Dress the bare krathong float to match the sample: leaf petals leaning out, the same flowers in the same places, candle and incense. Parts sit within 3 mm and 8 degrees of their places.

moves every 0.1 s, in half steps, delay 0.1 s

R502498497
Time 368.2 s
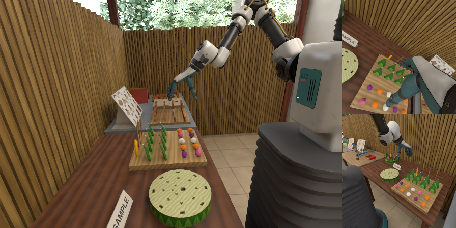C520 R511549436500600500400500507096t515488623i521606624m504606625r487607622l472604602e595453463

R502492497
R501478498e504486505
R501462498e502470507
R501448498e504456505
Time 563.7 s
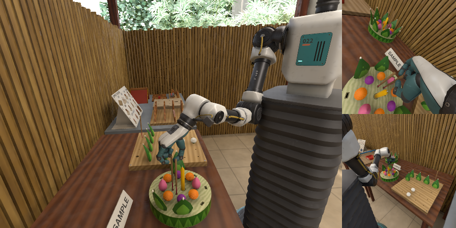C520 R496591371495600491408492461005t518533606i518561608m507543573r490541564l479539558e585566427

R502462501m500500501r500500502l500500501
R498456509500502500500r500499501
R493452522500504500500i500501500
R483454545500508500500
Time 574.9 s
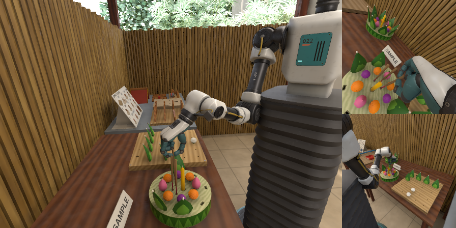C520 R497590378495600493408493462000t518536606i519553608m507544568r490541561l479540555e586568432

R503504500
R503502500
R503500500
R503500500
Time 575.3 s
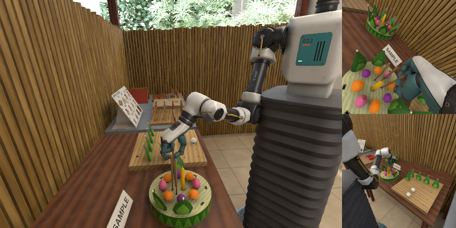C520 R497591378495600493408493462000t518536606i519553608m507544568r490541561l479540555e586569433

hold
R503496500
hold
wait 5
R506498495i500499500
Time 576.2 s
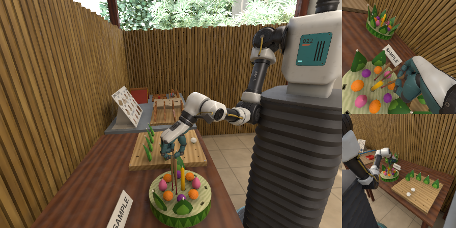C520 R497591378495600493408493462000t518536606i519553608m507544568r490541561l479540555e586569433

R509498492t501501500m499500501r500500501l500500501
R509500492
R506500495t500501500m500500501
Ri500499500m501500500
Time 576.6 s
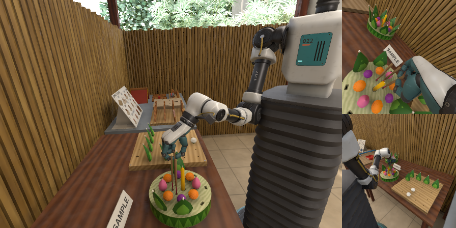C520 R499591377495600493408493462000t518535606i519554608m506544569r490541561l478540556e587569431

Rt500499500i500501500m501500499r500500499l500500499
R503498500t500497500i500503500
Rt500495502i500505500
Rt500496500
Rt499500500i499505500m499500502r500500502l501500501
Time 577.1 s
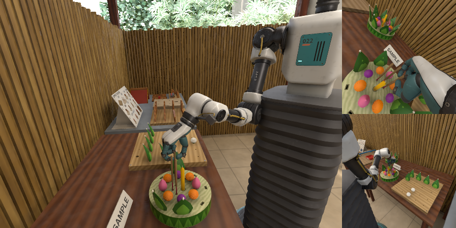C520 R499592377495600493408493462005t518531607i519558608m507544568r490541561l478540555e587569431

Rt500502499m499499504l501499503
Rm499499505
R503492500m500500504r500500502l500499503
R503486500t500497500i500503499r500500502
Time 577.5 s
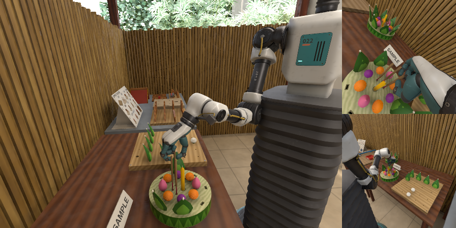C520 R499591377495600493408493462004t518533606i518561608m506543573r490540563l479539558e587569431

R503476500r500500502
R503470500r500500502
R502464501i499501500
R499462504
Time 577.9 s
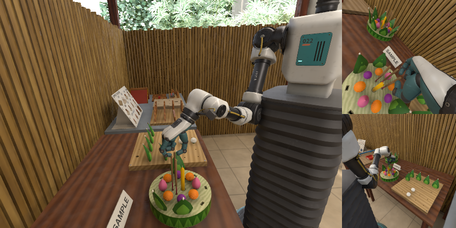C520 R499586377495600493408492462009t518530606i518564607m506544574r490540565l478539559e586568430

R496464512
R492466517500502497500t499494501i499505500
R489474521
R490478523
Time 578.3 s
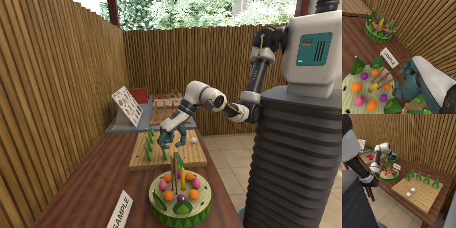C520 R497580380496600492407493463015t517526607i517568608m506544574r490540566l478539559e582567432

R494488518501502498500
R497492510t500499499
hold
hold
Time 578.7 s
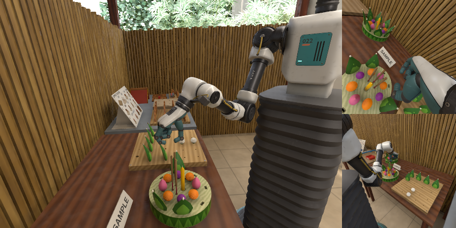C520 R495578383497600493407494464018t517524606i517569608m506544574r490540566l478539559e580567434

R503496500
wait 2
Rt500498505i500504506m500500505
Rt501489514i501515515m499505523
Rt502476518i504528517m498528544
Rt501469512i504527510m498551544
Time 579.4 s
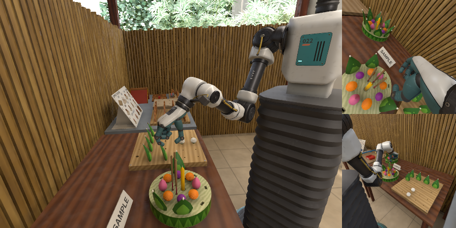C520 R495578383497600493407494464039t518513620i518585623m505548598r490540566l478539559e580567434

Rt500474504i506520502m500555528
Rt497486499m503535508
Ri503504499m502518500
hold
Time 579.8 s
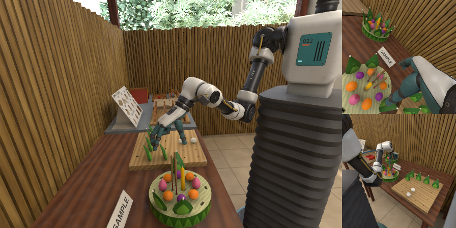C520 R495578383497600493407494464096t516488623i523605624m506602625r490540566l478539559e580567434

Rt499505501i500493501m500494500
R500496503t499516501i500485501m500488500
R497498510498500499500i500485501m500488500
R493498522500502497500t499512500i500488500m500488500
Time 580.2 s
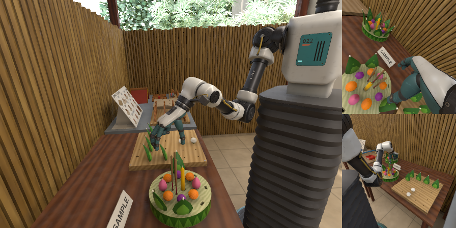C520 R495578384497600493407495464077t515501625i524592626m506594625r490540566l478539559e579567435

R487498533501504496500t500511500i500489500m500488500
R479500547499506494500t500514500i500489500m500488500
R472502562499506494500t500513500i500489500m500488500
R463502580500508493500t500511500i500488500m500488500
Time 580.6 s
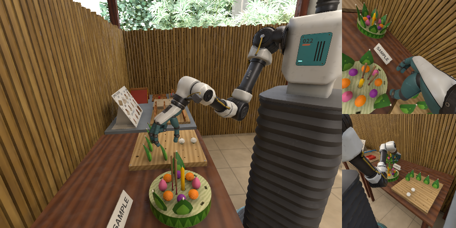C520 R490579394501600492405498467049t515515625i524579626m506580625r490540566l478539559e573566446

R458504594500510490500t500509500i500489500m500488500
R453506603500510487500t500508500i500494500m500495500
R449508609500510487500t500503500i500496500m500495500
R448508614499512489500i500499500m500499500
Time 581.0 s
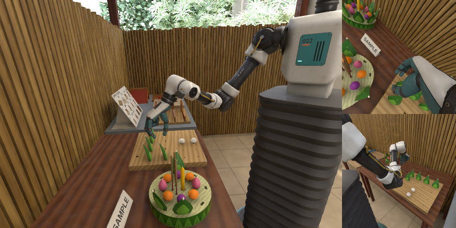C520 R480581415509599492404507474030t515525625i524569626m506570625r490540566l478539559e562558470

R451508613497512488500i500498500m500498500
R451510613497512488500t500500499
R448512614499514489500t500502500
R449514612499514489500m500499500
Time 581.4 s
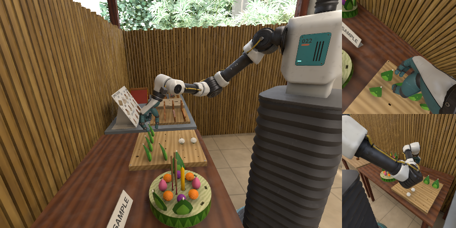C520 R469584440517598489403515483028t515525624i524567626m506568625r490540566l478539559e555544490

R452518612499512489500
R455520607499512489500
R461522596497510490500
R472524579499508492500
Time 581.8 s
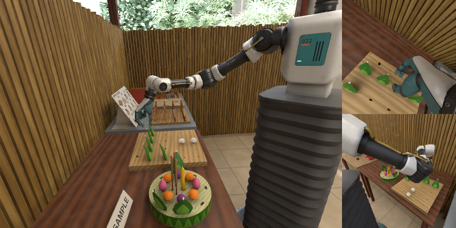C520 R459589463525596485403524491026t515526625i524567626m506567625r490540566l478539559e550536493

R480528565499508494500
R493530542500506497500
R500528526501504498500
R506520512501502498500
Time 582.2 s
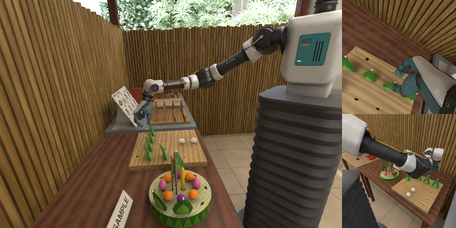C520 R457596473528595483404527495026t515526625i524567626m506567625r490540566l478539559e548535490

R505510504
R506504499
hold
hold
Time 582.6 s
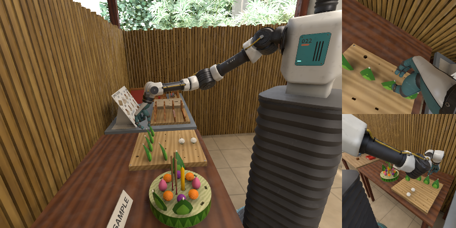C520 R457598474528595483404528495026t515526625i524567626m506567625r490540566l478539559e548536489

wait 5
R507500498
R508508499
R511520499
R514530498
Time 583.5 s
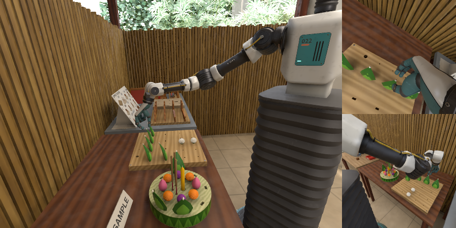C520 R458600474528595483404527495026t515526625i524567626m506567625r490540566l478539559e548537489

R518538499
R517540501
R516536499
R514530498t500505500i500494500m500495500
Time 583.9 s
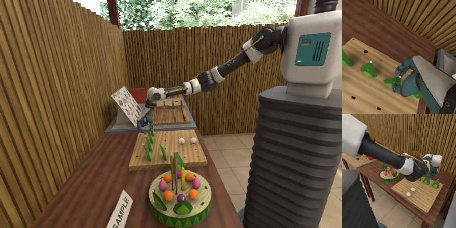C520 R460609474528595483404528495026t515526625i524567626m506567625r490540566l478539559e550541487

R511520499502500501500
R510510500t500505500i500494500m500495500
Rt500505500i500494500m500495500
R503496500t500505500i500494500m500495500
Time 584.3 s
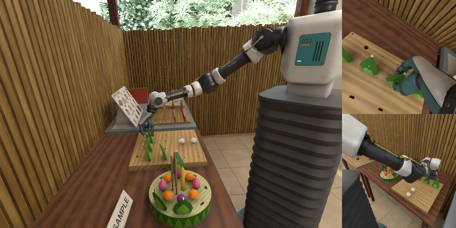C520 R462613474528595484404527495016t515531625i524561626m506562625r490540566l478539559e551542487

Rt500505500i500494500m500495500
Rt500500499i500498500m500494500
Rt500505499i499497499m500498499
Rt501510497i499495498m500497498r500500498l501500499
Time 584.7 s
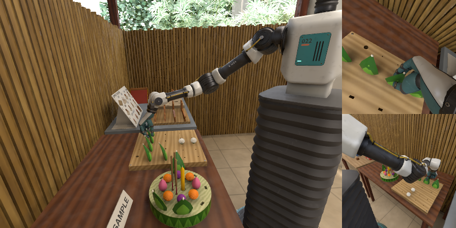C520 R462613474528595484404527495011t515531625i524557626m506557626r490540566l478539559e551542487

Rt501516495i499494497m500497497r500500497l501501497
R504490498m500496497
R504482498t501514496i499493498m500494498r500500497
R503472500t502512497i498492498r500500497l501500498
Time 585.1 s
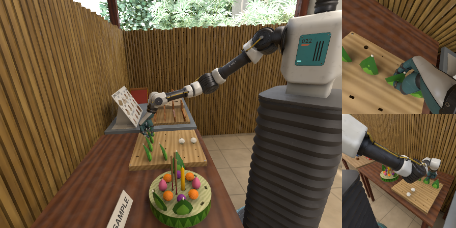C520 R462613474528595484404527495009t515534624i524557626m506559625r490540563l479540557e551542488

R504462498m500493497l500500498
R512458494500498500500r500500497l500500498
R522458484501496498500
R540464468501492496500t502514496r500501497l500501498
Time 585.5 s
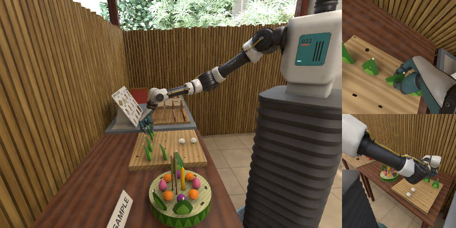C520 R463606473528595485404527495009t515533625i524556626m507558625r490540560l479540554e553538495

R559470452501486496500
R576476437502480494500
R587478423502476494500r500501498l500501498
R592480414502470494500
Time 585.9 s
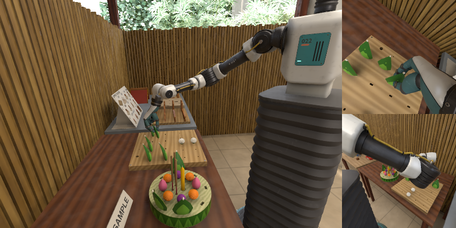C520 R476600462532594490406530484009t515534625i524556626m507558625r490541557l478541552e558534505

R594482408502466491500
R592484404502464491500m499494498r499502499
R591486398500460493500
R586486395499458494500
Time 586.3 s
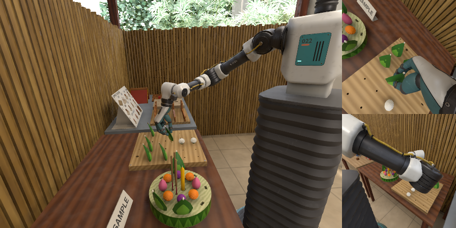C520 R496597443538593500414535462009t515534625i524556626m507558625r490543556l478542551e562541502

R582488394499456494500
R578490389499452494500
R575492386498448493500
R570494383496444495500
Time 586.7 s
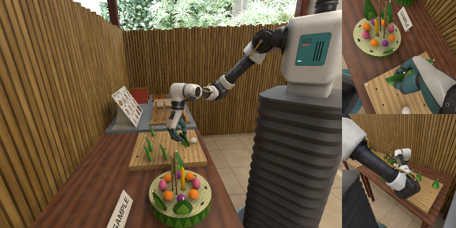C520 R513595421539591513433538436009t515534625i524556626m506558626r490543556l478542551e570561479

R565496383498442496500
R559498381497438498500
R553500382496434499500
R542502386496432499500
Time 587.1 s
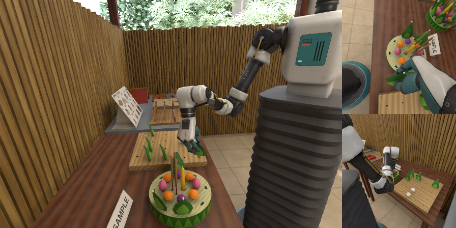C520 R526595396532591527469537412009t515534625i524556626m506558626r490543556l478542551e578568443

R532502393494432498500
R520502399493432500500
R511504407492432501500
R499506416490434503500
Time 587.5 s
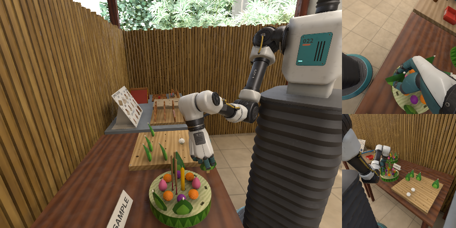C520 R531596374518592536516533407009t515534625i524556626m506558626r490543556l478542551e579561419

R490506424490434503500
R483506434492438504500
R479506446493444502500
R481510463493456502500
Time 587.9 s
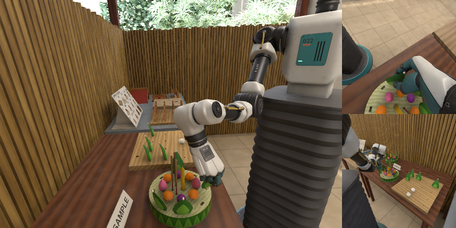C520 R527598358499594535556529423009t515534625i524556626m506558626r490543556l478542551e572547405

R484512475496468502500
R494514488497482500500
R498508496
R502504501
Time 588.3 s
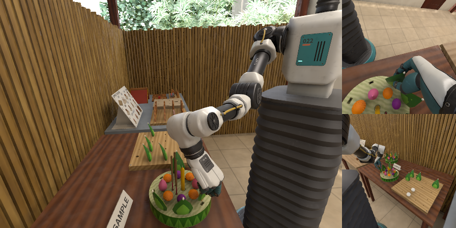C520 R524602353493595531571527435009t515534625i524556626m506558626r490543556l478542551e567540401

R503498500499500502500
hold
R503496500
R502498501500502500500
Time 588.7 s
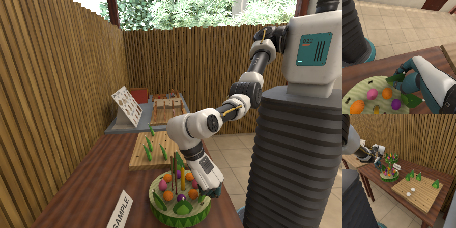C520 R524602353492595531571527435009t515534625i524556626m506558626r490543556l478542551e568540401

R502498501499506502500
R503500500499512502500
R503500500500512500500
R503500500500508500500
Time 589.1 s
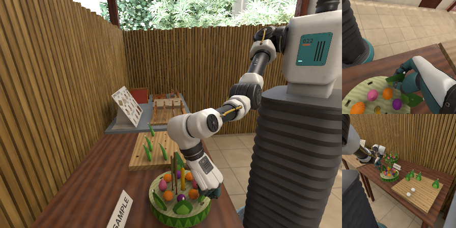C520 R523603353494595531566527430009t515534625i524556626m506558626r490543556l478542551e568541402

R503500500t503513496i499493497
R503502500
R503502500
R503502500
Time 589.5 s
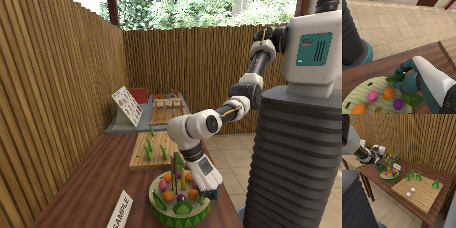C520 R523604353494595531566527429009t516534625i525556626m506558626r490543556l478542551e568541402

R503502500
R504502501
R504504501
R503504500
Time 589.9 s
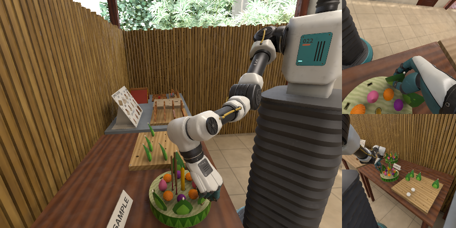C520 R524605353494595531566527429009t516534625i525556626m506558626r490543556l478542551e568541402

R503506500
R503506500
R504506501
R502506501
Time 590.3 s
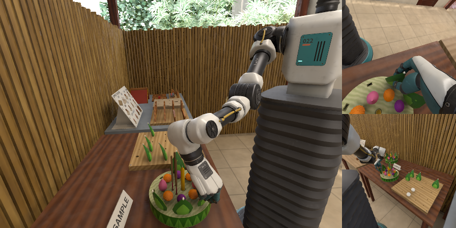C520 R524607353494595531566527429009t516534625i525556626m506558626r490543556l478542551e568541402

R502506501
R503506500
hold
hold
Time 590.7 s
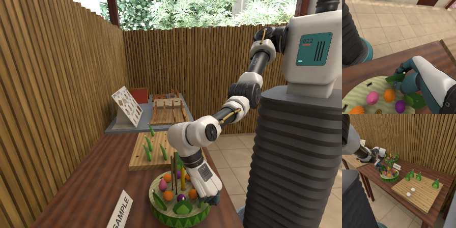C520 R523609353494595531566527429009t516534625i525556626m506558626r490543556l478542551e567540401

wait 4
R503498502
hold
hold
R503496500
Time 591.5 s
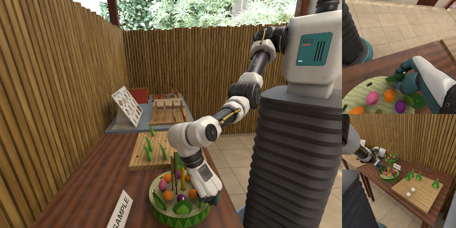C520 R524609353494595531566527429009t516534625i525556626m506558626r490543556l478542551e567541402

hold
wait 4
Rt501508498i499496499m500497499
Rt500501500i500499500m500499500
Rt500498500i500502500m500502500
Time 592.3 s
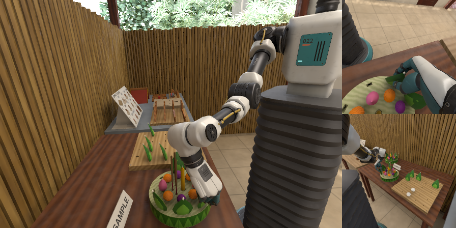C520 R523609353494595531566527429010t516533625i525557626m506558626r490543556l478542551e567540402

R503496502t500496500i500504500m500504500
Rt500492499i501511499m500509499r500499502l500499501
Ri499510499r500498504l500499504
R503496500t500496500i499507500r501496505l500499503
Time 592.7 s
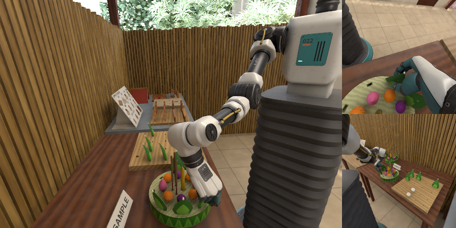C520 R524609353494595531566527429025t516526624i525566625m506566625r490542557l478541552e567541402

Ri499502500r500498506l501499505
Rt500501500r500499503
R503494500r500500502l500500503
R503492500r500500502l500500502
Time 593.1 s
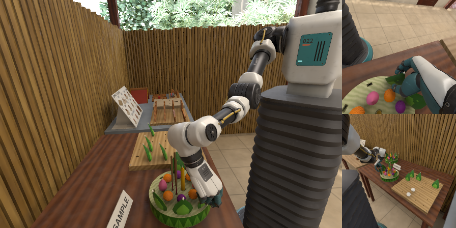C520 R524609353494595531566527429027t516526625i524568625m506568625r490540562l478540557e567541402

R506490499
R507484498r500500502
R509472495r500500502l501500501
R510462493
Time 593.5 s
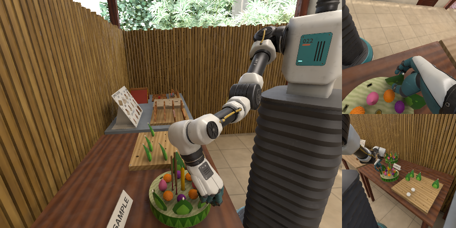C520 R524605353494595531566527429027t516526624i524568625m506568625r490540565l478540558e568541402

R513456493
R510450493502502501500l500499501
R506444495500506500500
R493436502501512498500
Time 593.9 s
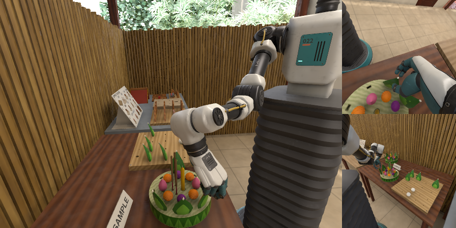C520 R526596351494595531564527428027t516526624i524568625m506568625r490540566l479539560e571543401

R473430519501524498500
R446426537500536500500
R426432554500548500500
R413440567500556500500
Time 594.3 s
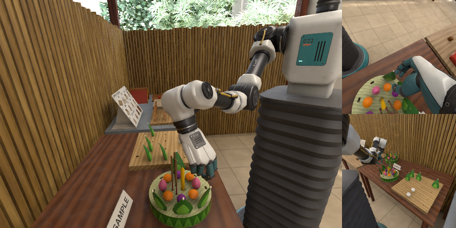C520 R515581358503595531544527414027t516526624i524568625m506568625r490540566l478539560e564542407

R409448576501562498500
R407456585501564498500
R410462590500564500500
R414470595502566501500
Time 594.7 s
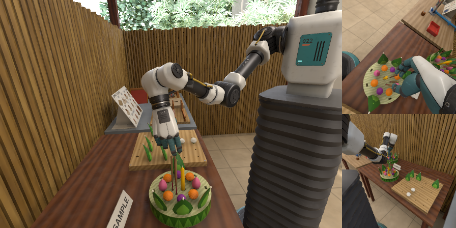C520 R496572376517595527501527404027t516526624i524568625m506568625r490540566l478539560e551542422

R417474598502568501500
R421480603500568500500
R427484608500566500500
R431490613500568500500
